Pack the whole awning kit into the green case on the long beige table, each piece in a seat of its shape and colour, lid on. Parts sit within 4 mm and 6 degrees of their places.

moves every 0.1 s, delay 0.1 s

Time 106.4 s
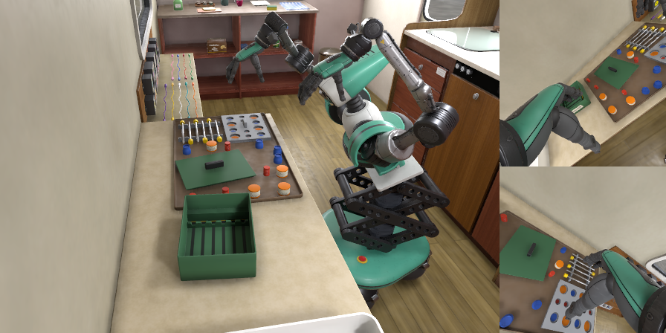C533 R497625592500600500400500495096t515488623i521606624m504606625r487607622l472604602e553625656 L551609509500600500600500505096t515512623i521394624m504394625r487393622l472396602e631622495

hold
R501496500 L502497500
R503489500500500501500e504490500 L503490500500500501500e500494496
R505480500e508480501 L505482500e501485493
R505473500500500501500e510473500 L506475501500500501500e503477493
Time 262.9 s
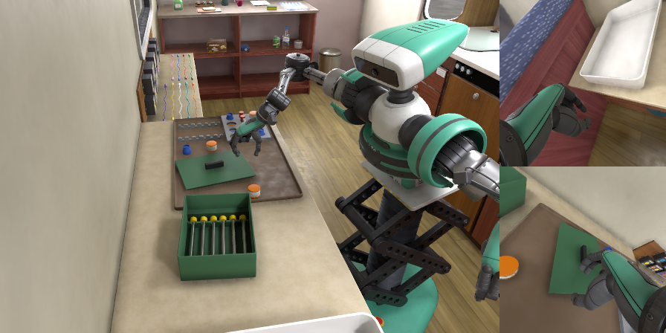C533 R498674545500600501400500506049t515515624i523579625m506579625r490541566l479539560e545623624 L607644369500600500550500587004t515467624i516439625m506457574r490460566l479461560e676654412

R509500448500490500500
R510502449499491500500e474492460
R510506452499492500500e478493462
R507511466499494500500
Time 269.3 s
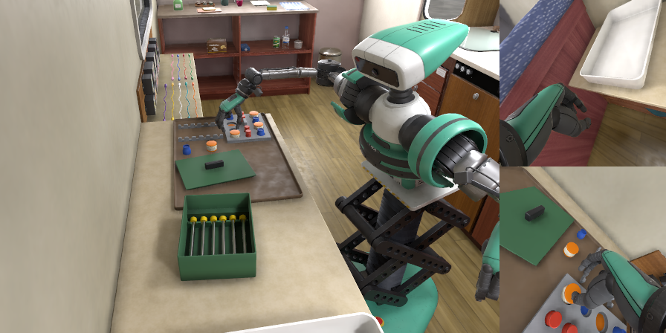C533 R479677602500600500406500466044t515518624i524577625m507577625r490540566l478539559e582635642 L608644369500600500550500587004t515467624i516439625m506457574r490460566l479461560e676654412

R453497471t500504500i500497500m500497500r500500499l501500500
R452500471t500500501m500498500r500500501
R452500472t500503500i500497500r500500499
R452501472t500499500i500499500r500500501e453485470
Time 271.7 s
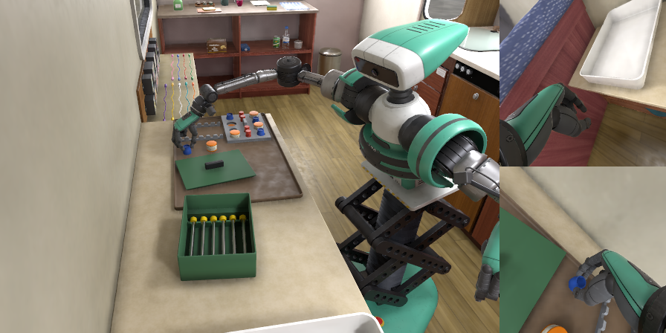C533 R439686577500600500406500466022t515526625i524562626m507564625r490540566l479539559e539626618 L607644369500600500550500587004t515467624i516439625m506457574r490460566l479461560e676654412

R502489502t501513497i499497498m500495498r500500497l500500497
R506479505t501510498m500496499
R517474515t501510498i499495499m499495498r500500497
R527474527i499495499r500500497l501501498
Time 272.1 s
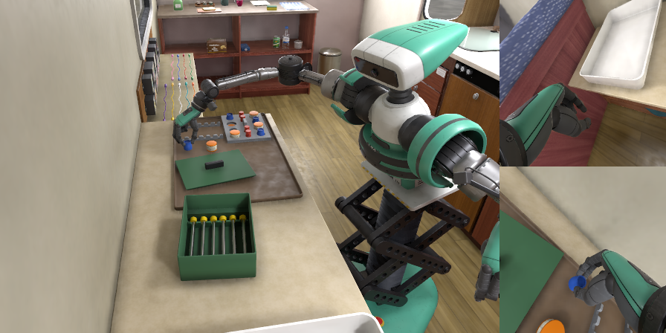C533 R441680579500600500406500466020t515528624i524562625m507564625r490540563l479539557e540625619 L607644369500600500550500587004t515467624i516439625m506457574r490460566l479461560e676654412

R535483535r500500497l501501498
R539492538t501511497i499494498m500494498r500500497l500501498
R540498538t501513497i499493498r500500497l500500498
R540500538t501513496m500493497l500500498
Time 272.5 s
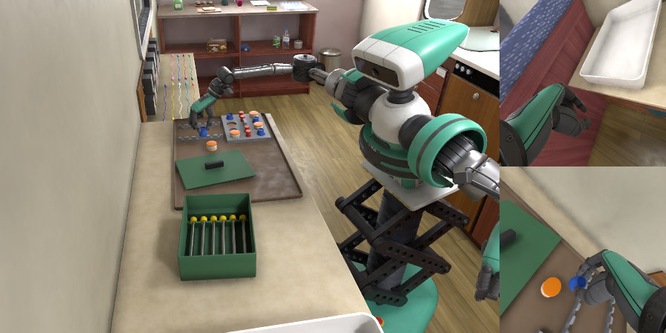C533 R456674594499600500406499467019t515528624i524562625m506563625r490540560l479540554e555627632 L607644369500600500550500587004t515467624i516439625m506457574r490460566l479461560e676654412

R540501539r500501498l500501498
R540501539r500501498e544517514 Le500500500
R539505538l500501499
R536510534
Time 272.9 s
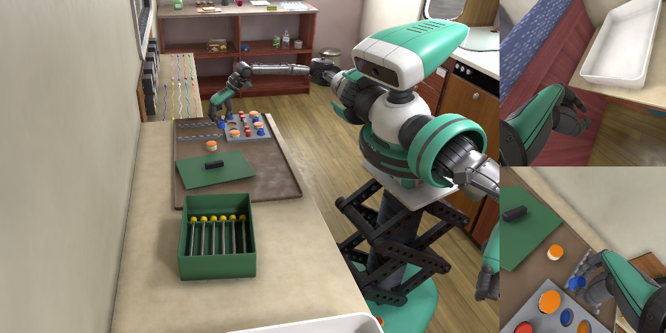C533 R473674610499600500406499467019t515528624i524562625m506563625r490541557l479541552e574633640 L607644369500600500550500587004t515467624i516439625m506457574r490460566l479461560e676654412

R526515525m500494498r499501499l500501499
R514517514
R505512505
R501504501r500502499
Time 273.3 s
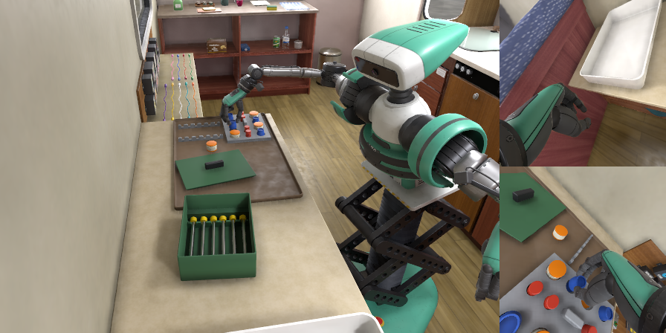C533 R483680620500600500406500466019t515528624i524562625m506563625r490542556l478542551e587638642 L607644369500600500550500587004t515467624i516439625m506457574r490460566l479461560e676654412

hold
hold
R500501501
R500503501
R500505500
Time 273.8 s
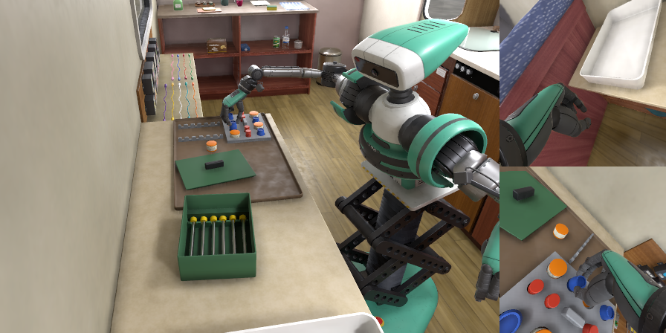C533 R483681620500600500406500466019t515528624i524562626m506563625r490543556l478542551e588638642 L607644369500600500550500587004t515467624i516439625m506457574r490460566l479461560e676654412

R500507500t500510498i499495498m500495498
R500507500t500503499i500498499m500498499
R500506500t500499500i500501500m500501500
R500504500t500499500i500502500
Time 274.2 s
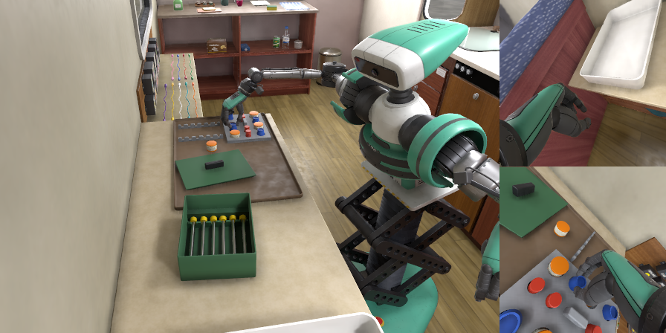C533 R483684620500600500406500466020t515528624i524562625m506563625r490543556l478542551e588638642 L607644369500600500550500587004t515467624i516439625m506457574r490460566l479461560e676654412

Rt500499500i500502500m500502500
Rt500498500i500503500m500503500
Rt500495500i500507500m500507500r500499501l500499501
Rt500493500i500509500m500508500r500499502l501498504
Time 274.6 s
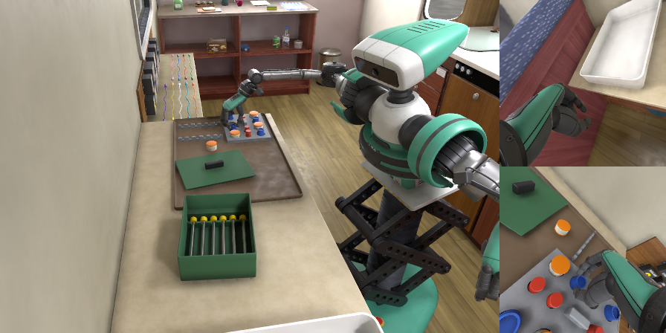C533 R483685620500600500406500466024t515526624i524565625m506566625r490543556l478542551e588638642 L607644369500600500550500587004t515467624i516439625m506457574r490460566l479461560e676654412

R500500500t500496500r500498506l500499503
Rr500499504l501498505
R500498500r500499507l500499503
R499489497l500500503e498504499
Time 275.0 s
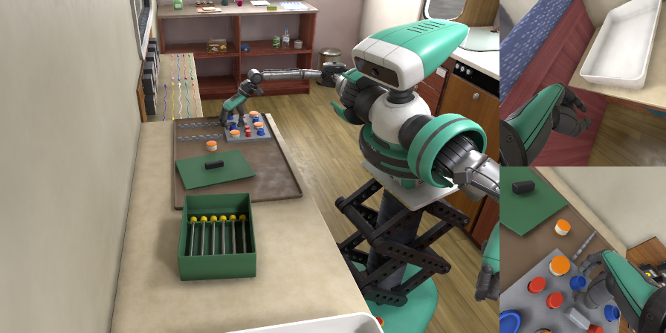C533 R483685620500600500406500466038t515520624i524573625m506574625r490541561l478540555e588638642 L607644369500600500550500587004t515467624i516439625m506457574r490460566l479461560e676654412

R496480492t500497500i500503500m500502500r500499503l500500502
R488478478t500494500i500505500m500505500r500500501
R480482463t500495500r500500501l501500501
R475490455l501500501
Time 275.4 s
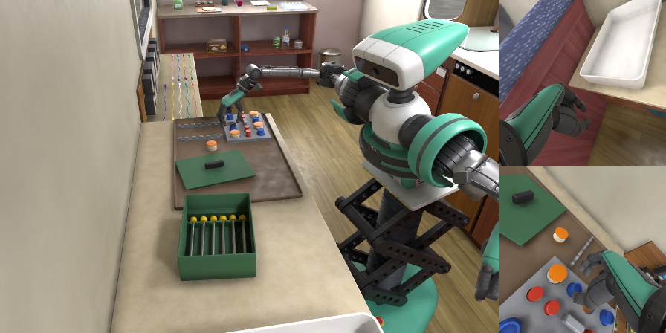C533 R480678615500600500406500466043t515518624i524576625m506576625r490540565l478540558e584637642 L607644369500600500550500587004t515467624i516439625m506457574r490460566l479461560e676654412

R474497452
R474501452
R475503455
R481507466
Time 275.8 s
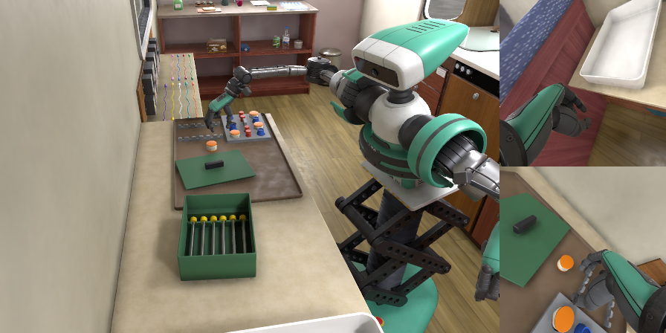C533 R469676595501600500406501466048t515515624i524578625m506579625r490540566l479540559e568631638 L607644369500600500550500587004t515467624i516439625m506457574r490460566l479461560e676654412

R489510478
R495507491
R499502498
hold
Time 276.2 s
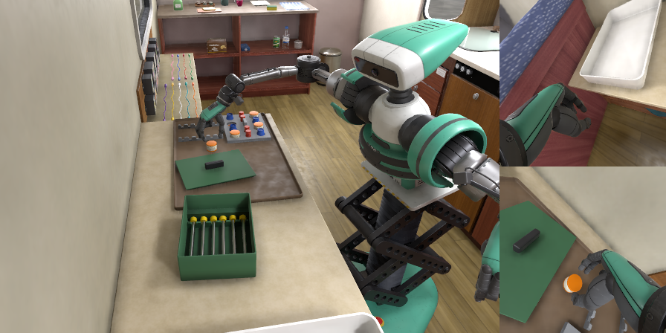C533 R464679584500600500406501466048t515515624i524578625m506579625r490540566l479540559e560629634 L607644369500600500550500587004t515467624i516439625m506457574r490460566l479461560e676654412

hold
R499508500
R498515499t500503500i500497500m500497500
R499515500t500506500i500495500m500495500
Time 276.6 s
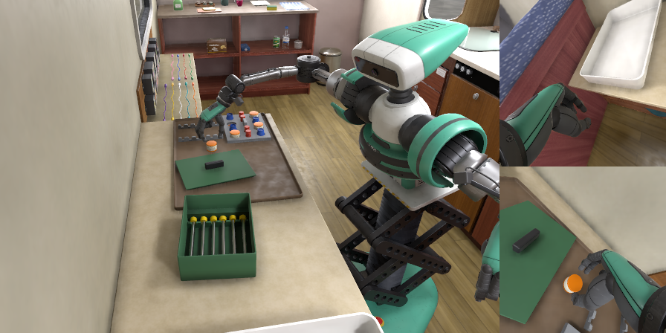C533 R463680584500600500406500466048t515515624i524578625m506579625r490540566l479540559e560629634 L607644369500600500550500587004t515467624i516439625m506457574r490460566l479461560e676654412

R500511500i500495500m500495500
R500507500t500504500i500495500m500495500
R500504500t500503500i500495500m500495500
Rt500499500i500495500m500499500
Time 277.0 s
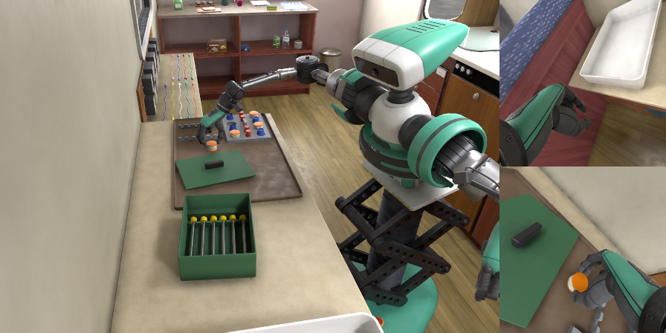C533 R463686584500600500406500466038t515520624i524573625m506573625r490540566l479540559e559629634 L607644369500600500550500587004t515467624i516439625m506457574r490460566l479461560e676654412

Rt500501500i499499500m500499500
Rt501508499i499498499m500497499r500500498l500500499
Rt501514498i499496499m500495498r500500497l500500497
R500499501t501515497i499494499m500494498r500500497
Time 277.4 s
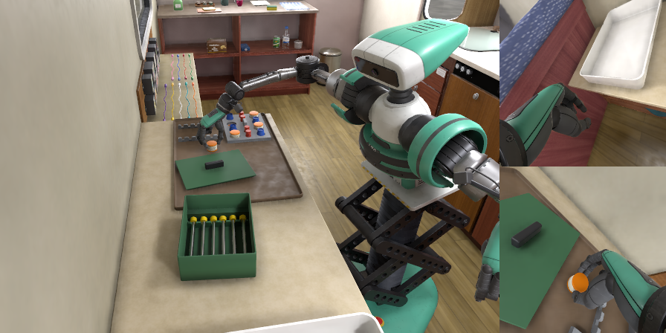C533 R463686584500600500406500466036t515520624i524571625m506572625r490540566l479540559e559630634 L607644369500600500550500587004t515467624i516439625m506457574r490460566l479461560e676654412

R500490501t501511498i499495499r500500497l501501498
R501478504r500500497l501501498
R505467513r500500497l501501498
R509462525r500500497l500500498
